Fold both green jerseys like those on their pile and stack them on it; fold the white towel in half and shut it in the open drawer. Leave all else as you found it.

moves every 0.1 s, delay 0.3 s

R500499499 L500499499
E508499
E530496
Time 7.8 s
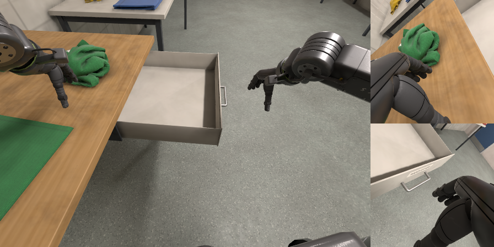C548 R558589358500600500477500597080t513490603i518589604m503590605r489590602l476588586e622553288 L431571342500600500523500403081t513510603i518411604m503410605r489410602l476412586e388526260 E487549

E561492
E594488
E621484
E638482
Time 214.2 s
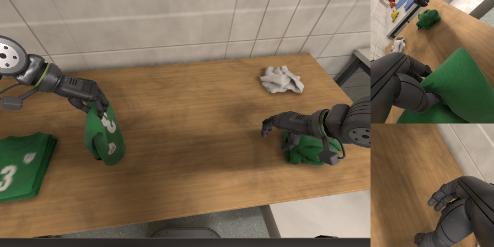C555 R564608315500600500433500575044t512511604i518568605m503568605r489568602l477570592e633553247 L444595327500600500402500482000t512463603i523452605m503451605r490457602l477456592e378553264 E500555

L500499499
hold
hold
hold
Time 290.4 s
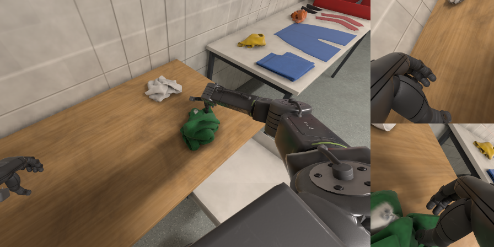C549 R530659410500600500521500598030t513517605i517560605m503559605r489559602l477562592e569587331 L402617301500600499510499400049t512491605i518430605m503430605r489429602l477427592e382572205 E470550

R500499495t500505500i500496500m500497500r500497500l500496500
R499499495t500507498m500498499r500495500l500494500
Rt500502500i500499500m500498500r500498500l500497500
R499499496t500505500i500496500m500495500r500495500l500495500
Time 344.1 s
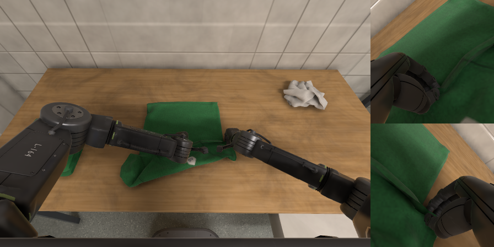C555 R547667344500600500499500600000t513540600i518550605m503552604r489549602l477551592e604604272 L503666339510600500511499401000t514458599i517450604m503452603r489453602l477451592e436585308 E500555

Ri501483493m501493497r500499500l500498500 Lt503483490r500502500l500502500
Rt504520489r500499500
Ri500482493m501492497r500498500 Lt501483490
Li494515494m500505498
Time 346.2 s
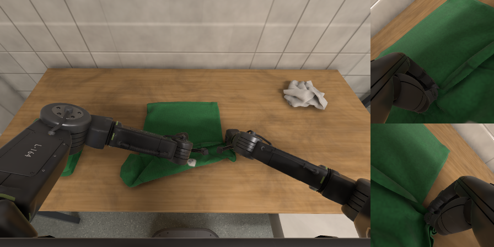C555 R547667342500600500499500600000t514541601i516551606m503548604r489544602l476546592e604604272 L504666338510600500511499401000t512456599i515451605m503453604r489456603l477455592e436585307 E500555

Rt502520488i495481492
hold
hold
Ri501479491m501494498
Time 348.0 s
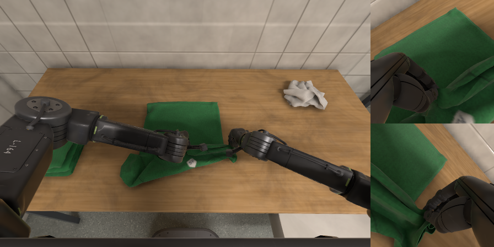C555 R550656336500600500487500599000t515544601i519550606m503546604r489542602l477543592e613597268 L507652330526596493512489401000t512456599i515451605m503453604r489456602l477455592e427580307 E500555

R505494483500494500500 L506490471496498496500e500502499
R505495483500494500500 L506493470495498496500e501504498
R505497483500494500500 L506496470495498496500e502506498
R505499482500494500500 L506499470495498495500e504503500
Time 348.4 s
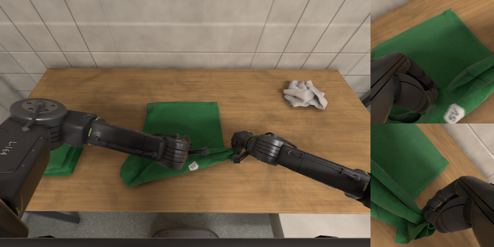C555 R551653331500600501480499598000t515544601i519550606m503545604r489542602l477543592e616593266 L509648322531595489513485402000t512456599i515451605m503453604r489456602l477455592e426581307 E500555

R505502481499494500500 L506502471495497495500e507501502
R505503481499495500500 L506505471495497495500e507505500
R505504481500495500500 L506509472496497496500e506511497
R505505481500495500500i497478491 L506511472496498496500e505516494
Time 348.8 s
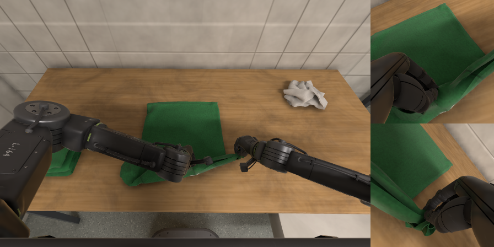C555 R553653325500600501473499596000t515544601i520550606m503545604r489542602l477543592e620589262 L511647312536592485515479403000t512456599i515451605m503453604r489456602l477455592e426582306 E500555

R505506482500495500500 L506512472496499497500e505517493
R505507482500495500500 L505513473496499497500e505517492
R504508482500495500500t502520487m501495497 L504514475497499498500e506517492
R504510483500495500500i499478490 L504516476497499498500e506517492
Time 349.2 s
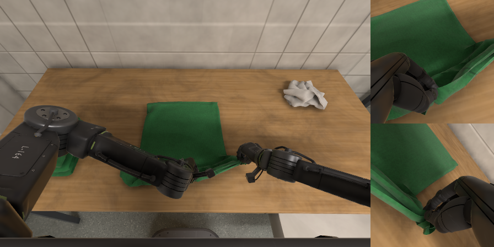C555 R556655318500600500466500594000t514544601i518550607m503545604r489542602l477543592e623585258 L514650301542589481517472405000t512456599i515451605m503453604r489456602l477455592e429587305 E500555

R504511484500496500500 L504517478e506516492
R504511486500496500500 L503517481498500499500e506514492
R503510489 L502515485e504512493
R502508492500498500500 L501512489499500499500e503509495
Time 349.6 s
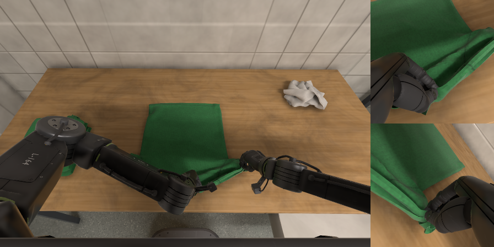C555 R557658313500600500461500592000t514544601i518550607m503545604r489542602l477543592e625583255 L516656293544587479517469407000t512456599i515451605m503453604r489456602l477455592e432593302 E500555

R501504495 L500507493
R500501497
hold
hold
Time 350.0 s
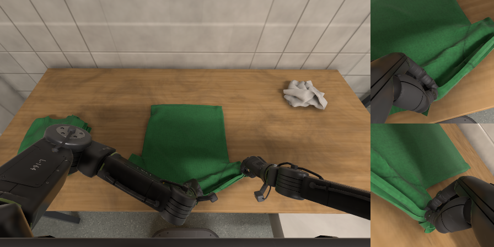C555 R558661310500600500458500591000t514544601i518550607m503545604r489542602l477543592e625583253 L517660289545587477517467407000t512456599i515451605m503453604r489456602l477455592e433596301 E500555

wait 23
Rt502519489i498479491m501495498 Lt504486493i502516494
Rt501510495i499485494m501497499r500502500l500502500 Lt504489495i502515495m500504499
Rt499494502i499495498m501502501r500506500l500506500 Lt503490496i502514495
Rt498486503i498499498m500504501r500507500 Lt501498499i500510496m500502499r500498500l500498500
R500500499t497484503m500504501r500506500 Lt500508503i500504498m501500500r500495500l500496500
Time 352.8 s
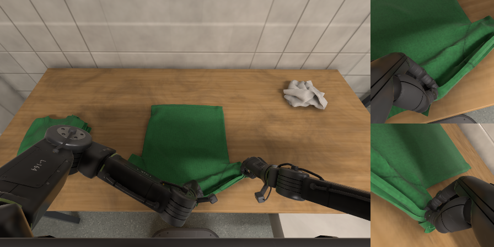C555 R558661310500600500458500591000t515544601i519550607m503545604r489542602l477544592e626583253 L517661288545587477517467407000t513456600i517450606m503452604r489456602l477455592e433596300 E500555

Rt497485503m500505501l500504500 Lt499514504i500501499m500499500r500494500
Rt499490501i500503500m500505500r500504500l500505500 L499499498t500518505i500498500m500496501r500493500l500495499
R499500498t500497500m500503500 L500499498t500516504i500497500l500495500
R500500497t500497500i500506501m500504500r500506500l500506500 L500500497t500508501i500495500m500496500r500496500l500494500
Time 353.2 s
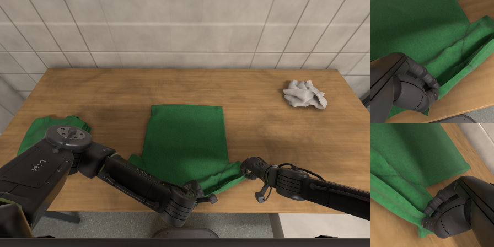C555 R559662310500600500458500591007t513529604i517548605m503549605r489549602l477549592e626583253 L517661288545587477517467407000t513462602i518451605m504452605r489452602l477452592e433596300 E500555

R500500496m500503500 L500500497t500504500i500496500m500496500r500496500l500494500
R500500496t500496500i500505500m500505500r500505500l500505500 L500500496t500500499
R501501496t500496500i500504500m500504500r500504500l500504500 L500499495t500503499i500495500m500495500r500495500l500495500
R501501495 L500499494i500497500m500497500r500497500
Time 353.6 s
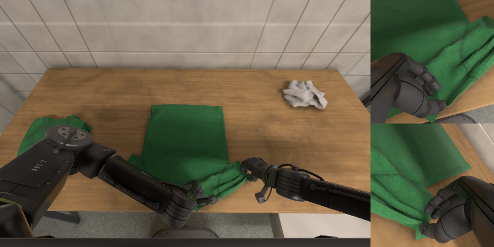C555 R559662309499600500458500591016t512525604i518554605m503554605r489554602l477556592e626583253 L517661288545587477517467407016t513476605i518447605m503447605r489447602l477445592e433597300 E500555

R502502494t500496500i500504500m500504500r500504500l500504500 L500499494t500506500i500494500m500494500r500494500l500494500
R502502494t500496500i500504500r500504500 L501500493t500504500i500497500m500497500r500497500l500497500
R502502493t500494500i500506500m500506500r500506500l500506500 L501500493t500506500i500494500m500494500r500494500l500494500
R504503489t500497500i500503500m500503500r500503500l500503500 L502500489499500499500t500503500i500497500m500497500r500497500l500497500
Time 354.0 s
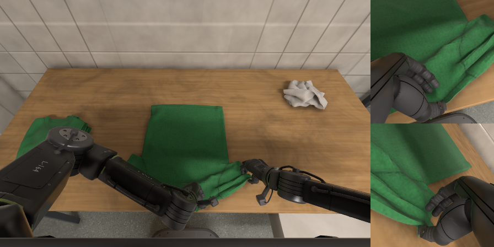C555 R559662308499600500458499591024t512521604i518558605m503558605r489558602l477560592e626582252 L518660286545587477517467407024t513479604i518442605m503442605r489442602l477440592e434598300 E500555

R509506480t500496500i500504500m500504500r500504500l500504500 L503500481497502498500t500504500i500496500m500496500r500496500l500496500
R513507471i500502500 L505500474496502497500e504507495
R516506462 L506499472497502497500m500498500e507508494
R517501463i500501500m500501500l500501500 L505496477t500502500i500498500r500498500l500499500e508507496
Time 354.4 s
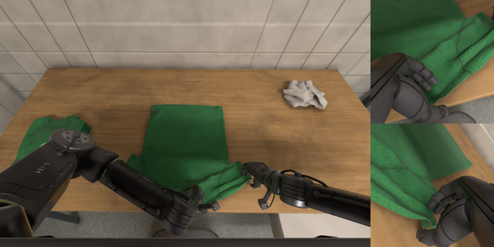C555 R561664304499600500458499591034t512516604i518563605m503563605r489563602l477565592e627581250 L519661282545586476516466407034t512484604i518437605m503437605r489437602l477435592e434599298 E500555

R516496474499499500500 L500491488500502499500i500499500m500499500e503501500
R515490488499498500500t500498500i500501500m500501500r500501500l500502500 L495484503502504500500t500502500i500498500m500498500l500498500e495490507
R513482498499497499500i500501500 L489476517503506500500e486477514
R511476502500495499500i500502500m500502500r500502500 L485471525504508499500t500502500r500498500e479468517
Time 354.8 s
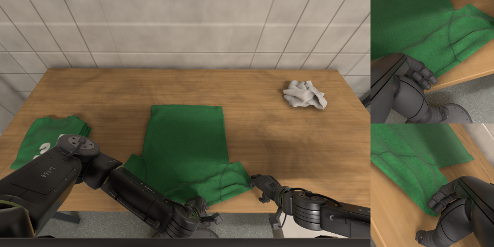C554 R567665293499600501458499591038t512514604i518565605m503565605r489565602l477567592e630574245 L520659275547584473513463408038t512486604i518435605m503435605r489435602l477433592e436602298 E500555

R507474504500494499500 L483470529505510499500
R504475504500493500500t501499500l500501500 L482473530506511500500i500499500m500499500l500499500
R501478506500492500500m500501500 L481478530507512500500
R499481507500491500500t500498500i500501500r500501500l500501500 L481482530508512501500t500501500i500499500l500499500
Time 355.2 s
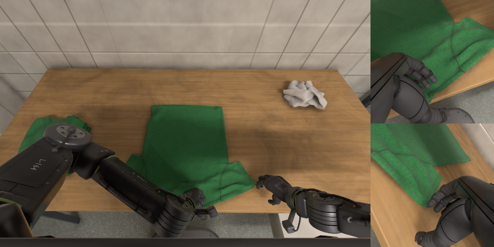C555 R571659293500600500454500589041t512513604i518566605m503566605r489567602l477568592e631567245 L517652281545585473506466406041t512487604i518434605m503434605r489433602l477432592e432596301 E500555

R497483509500489500500t500499500 L480484530509512502500e476464507
R497484511500488500500t500499500i500501500m500501500r500501500l500501500 L479485531510513502500i500499500m500499500r500499500l500499500e478464504
R496484513500486500500t500499500 L478486531511514503500e477464502
R495485514500485500500i500501500m500501500r500501500l500501500 L478487532511515503500t500501500i500499500m500499500l500499500e478465499
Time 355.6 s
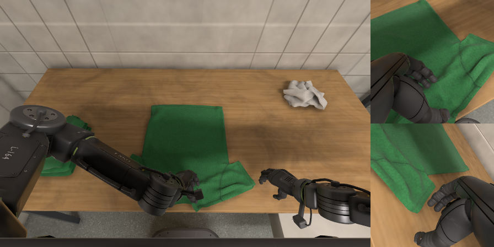C555 R572652295500600500446500584043t513512604i518567605m503567605r489568602l477569592e633559246 L510645292541588474493475404043t512488604i518433605m503433605r489432602l477431592e423584305 E500555

R494485515500484500500t500499500 L477488532512515504500i500499500r500499500
R494486515500484500500t500499500i500501500m500501500r500501500l500501500 L477489533512514504500t500502500i500499500m500499500l500499500
R493487515500484500500i500501500 L476490532512514505500
R492488514500484501500t500499500i500501500m500501500r500501500 L476491532511514505500i500499500m500499500r500499500
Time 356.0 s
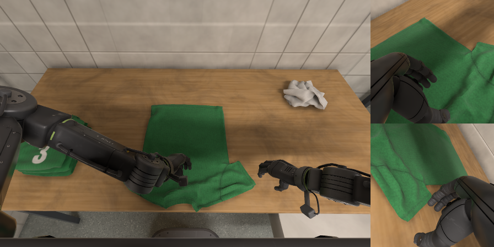C555 R571646300501600499431501572045t513511604i518568605m503568605r489569602l477571592e633557246 L502639305532592480475488404045t512489604i518432605m503432605r489432602l477430592e413568305 E500555

R492489513500484501500 L476491532510514505500l500499500
R492490512500484501500t500499500i500501500m500501500r500501500l500501500 L477491532509513504500i500499500m500499500e483479490
R492491511501485500500 L477492532508512504500e483487488
R491492510501485500500 L477493532507511504500e485489489
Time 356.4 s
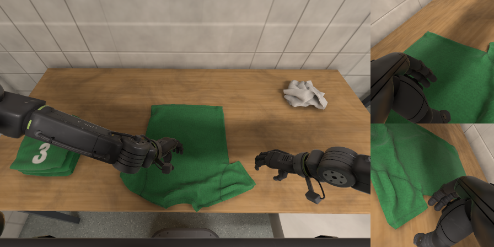C555 R568642306500600499418501557046t512510604i518569605m503569605r489569602l476571592e632560248 L494636316524596488459499409047t512491604i518431605m503431605r489431602l477429592e406559302 E500555

R491492510500485500500 L476493532507511505500e488488491
R490492509500486500500t500499500 L477493532507511505500i500499500r500499500e492487493
R489493509500486500500 L476493532507511505500e495487495
R489494509500486500500 L477494532506511505500e497487497
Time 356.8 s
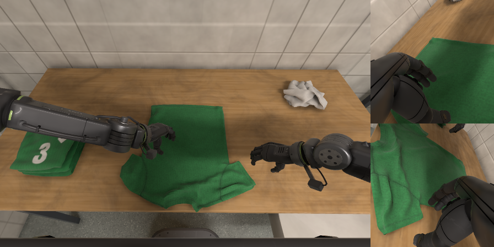C555 R566639310500600500409500541048t512509604i518570605m503570605r489570602l476572592e632565251 L485634328517598494446504416048t512491604i518431605m503430605r489430602l477428592e401554299 E500555

R488494509500486500500 L477494532506510505500e498486498
R487494509500486500500i500501500m500501500r500501500 L477494531506510506500t501501500m500499500e502484501
R486495508500485500500 L476495531506510506500e505483503
R486496507500486500500 L477495531505510506500e511479507
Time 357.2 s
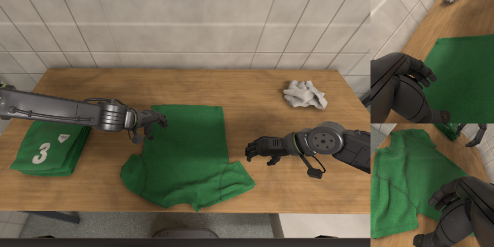C555 R562637313500600500403500525048t512509604i518570605m503570605r489570602l476572592e629572255 L477632339511599499435506424048t512491604i518430605m503430605r489430602l477428592e399549297 E500555

R486497507500487500500 L478496529504509506500e517476510
R488497506500488500500 L481496526504507505500e521475512
R490498504500491500500 L484497520503506505500e519479510
R493498502501493500500 L489497515503504503500
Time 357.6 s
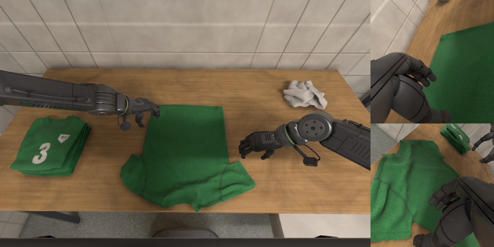C555 R557636316500600500400500508049t512508604i518570605m503570605r489571602l476572592e626578260 L469631350504600503426505433049t513491604i518430605m503430605r489430602l477428592e403542299 E500555

R496499501 L494498508502502502500
hold
R499499499500500500500
hold
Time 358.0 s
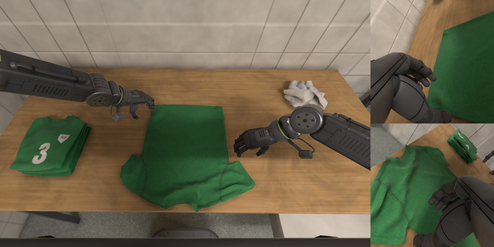C555 R555635317500600500400500499049t512508604i518570605m503570605r489571602l476572592e624581263 L465630356501600506422504438049t513491604i518430605m503430605r489430602l477428592e407537301 E500555

hold
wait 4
B500500497
B501499488
R500500499 L501499497 B501497473
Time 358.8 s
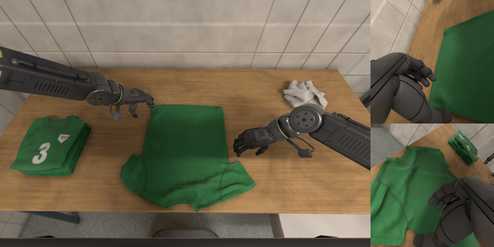C555 R554635318500600500400500499049t512508604i518570605m503570605r489571602l476572592e624581264 L464630357500600507422504438049t513491604i518430605m503430605r489430602l477428592e408536302 E500555

B502495458
L503499498 B502494446
B503493438
B503493433
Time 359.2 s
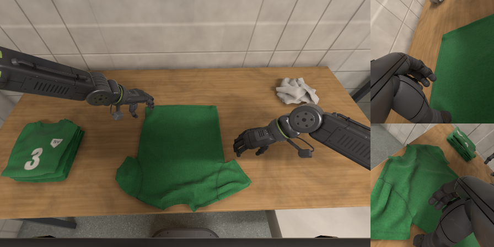C555 R555635318501600500400501499049t512508604i518570605m503570605r489571602l476572592e625581264 L465630357500600507422504438049t513491604i518430605m503430605r489430602l477428592e409536301 E500555

B503493431
B503493434
B502494441
B502495451
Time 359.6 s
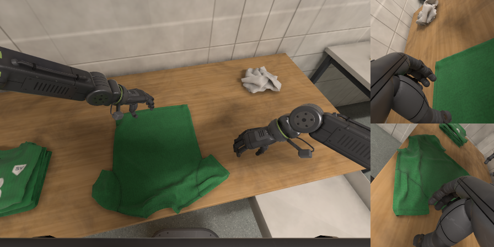C555 R554635318500600500400500499049t512508604i518570605m503570605r489571602l476572592e622581267 L464630357500600507422504438049t513491604i518430605m503430605r489430602l477428592e405536298 E500555

B502496464
B501498480
hold
hold
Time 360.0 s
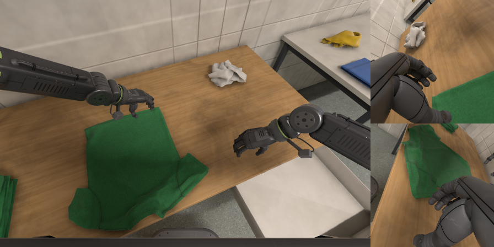C555 R554635318500600500400500499049t512508604i518570605m503570605r489571602l476572592e623581264 L464630357500600507422504438049t513491604i518430605m503430605r489430602l477428592e407536301 E500555

hold
hold
hold
E501500
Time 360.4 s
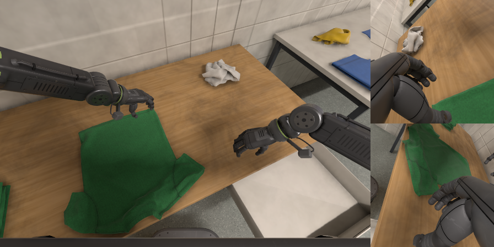C555 R555635318500600500400500499049t512508604i518570605m503570605r489571602l476572592e624581264 L464630357500600507422504438049t513491604i518430605m503430605r489430602l477428592e408536301 E500555

E516500
E543500
E569500
E580500
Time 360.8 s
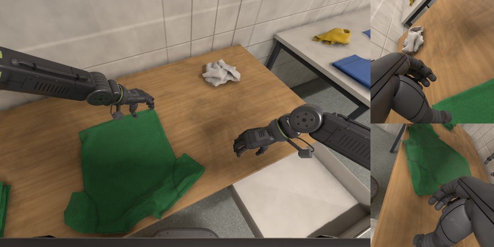C555 R555635317500600500400500499049t512508604i518570605m503570605r489571602l476572592e624581263 L465630357500600507422504438049t513491604i518430605m503430605r489430602l477428592e408536302 E500555

E568500
hold
hold
hold
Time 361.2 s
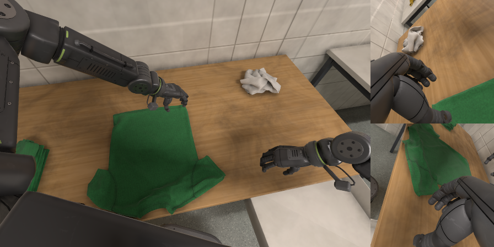C555 R577635298500600500405500530049t512508604i518570605m503570605r489571602l476572592e626581225 L504630363502600506406504465049t513491604i518430605m503430605r489430602l477428592e433536328 E518555

hold
hold
hold
hold
R494500502500499500500 L501503504501501500500e502508502
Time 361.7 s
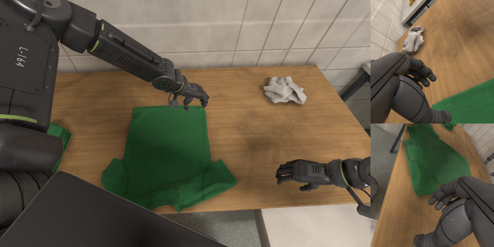C555 R581635293500600500407500536049t512508604i518570605m503570605r489571602l476572592e625581217 L512630363502600506404504471049t513491604i518430605m503430605r489430602l477428592e439536333 E522555

R488501504500498500500 L503507510501502501500
R480503508500496500500 L505512519502503501500
R473505511500494500500 L505515525502504501500
R468508514500493500500 L505518530503505501500
R465510515501492500500 L505521531503505501500m500501500
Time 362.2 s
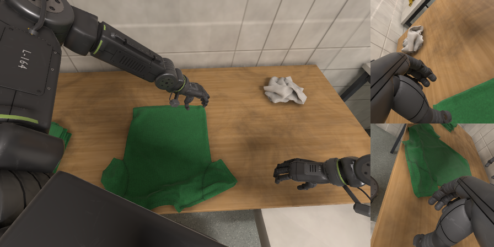C555 R578636295500600500406500534049t512508604i518570605m503570605r489571602l476572592e624583220 L513632366501600507404503473049t513491604i518430605m503430605r489430602l477428592e438542334 E522555

R464512515501492500500 L506522530503505501500
R465513514501492500500 L507523527503505501500t500499500i500501500r500501500
R466515514500491500500 L506522524503504501500
R466516513500491500500 L506522520503504501500l500501500
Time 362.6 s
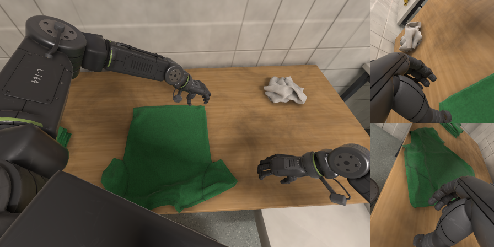C555 R567639299500600500403500525049t512508604i518570605m503570605r489571602l476572592e620591229 L516639377500600510402502480049t513491604i518430605m503430605r489430602l477428592e440558334 E522555

R467517513500491500500 L504522515503503501500
R468518513501491500500t500499500i500501500m500501500r500501500l500501500 L504522512503503501500
R470520513501491500500 L503521508503503501500
R471522512501491500500 L503521505502503501500
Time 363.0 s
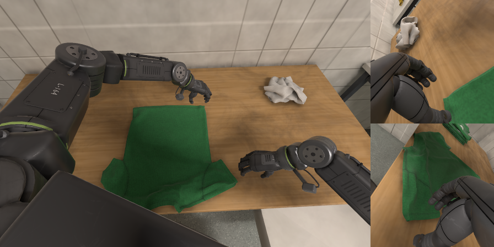C555 R555645304500600499401500515049t512508604i518570605m503570605r489571602l476572592e613598239 L518647385499599512401501485048t513491604i518431605m503430605r489430602l477429592e446569333 E522555

R473522511501491500500 L502519504502502501500
R476522509501492500500 L502517502502502500500t500498500i500501500
R481519507500493500500 L501513501t500499500m500501500
R486515504500495500500 L500510500501501500500
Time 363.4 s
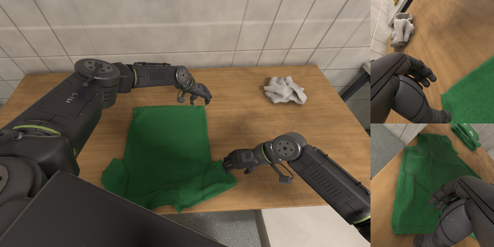C555 R545653309500600500400500504051t512508604i518571605m503571605r489571602l476573592e605603247 L519655388499599514401500488048t513491604i518431605m503430605r489430602l477429592e452577332 E522555

R492508502
hold
L500500498
hold
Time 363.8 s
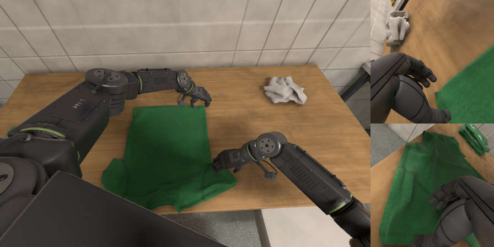C555 R539659311500600499400500497051t512508604i518571605m503571605r489572602l476573592e600606252 L519659388499599515401501490046t513490604i518431605m503431605r489430602l477429592e455581330 E522555

L500499498
hold
hold
hold
R501500499 L500497499
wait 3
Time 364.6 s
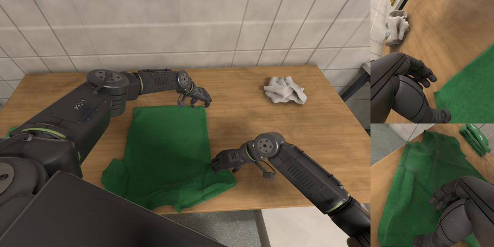C555 R539659311500600500400500497051t512508604i518571605m503571605r489572602l476573592e600606252 L519659388499599516401501490046t513490604i518431605m503431605r489430602l477429592e455581330 E522555

R500502499 L500501499
R500504499 L501504499
R501507499 L501507500
R501510499 L502510500
R502512499 L502511501
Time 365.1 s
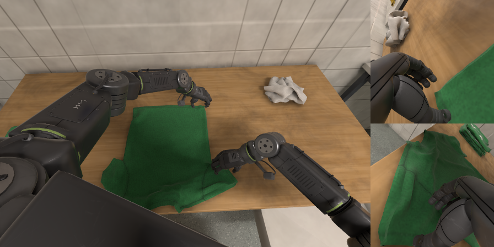C555 R540659311500600500400500497051t512508604i518571605m503571605r489572602l476573592e600606252 L519659389499599516401501490046t513490604i518431605m503431605r489430602l477429592e455581330 E522555

R502512499 L502512500
R502510499 L502510499
R501507499 L501507499
R500504499 L500504499
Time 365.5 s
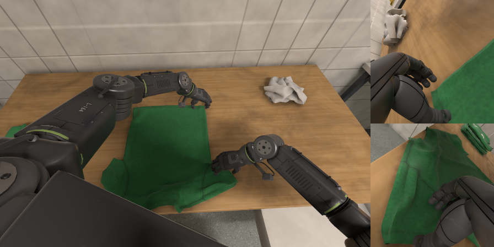C555 R540662311500600500400500497051t512508604i518571605m503571605r489572602l476573592e599607251 L520662389499599515401501490046t513490604i518431605m503431605r489430602l477429592e459584329 E522555

hold
hold
hold
hold
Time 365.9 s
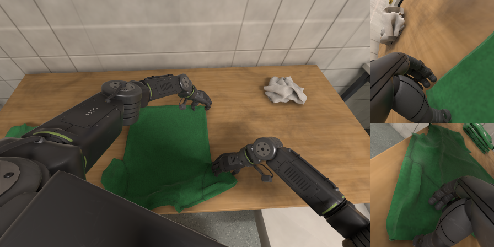C555 R540666311500600500400500497051t512508604i518571605m503571605r489572602l476573592e598608251 L521666390499599515401501490046t513490604i518431605m503431605r489430602l477429592e463587327 E522555

R500500499 L500499498
R500501499 L500500498
R500502499 L500501498
R500502499 L500501499
R500502499 L499501499
R499502499 L499501499
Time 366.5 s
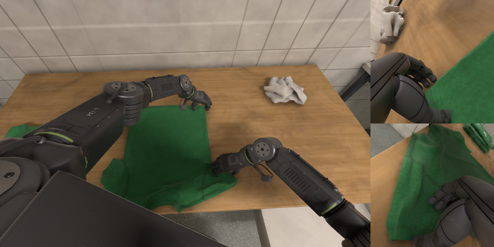C555 R540666311500600500400500497051t512508604i518571605m503571605r489572602l476573592e598608251 L521666390499599515401501490046t513490604i518431605m503431605r489430602l477429592e464587327 E522555

R499502499 L499501498
L500501498
R500502499 L500501498
Rt500501500r500498500l501498500 L499501498t499499500r500503500l500502500
